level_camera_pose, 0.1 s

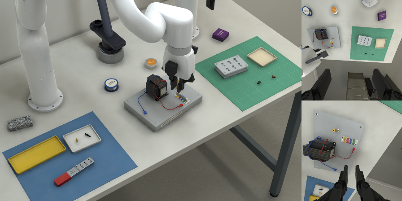R 80 1133 1232, -1 100 0, 83 1 -55, 17. L 222 913 1394, 0 100 0, 79 0 61, 89. Camera 1281, -1 70 71, 100 1 0
R520783558499600500583501445017 L556728598500600500579500561089

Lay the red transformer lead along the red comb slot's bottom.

R524792561500600500573500432017 L555728598
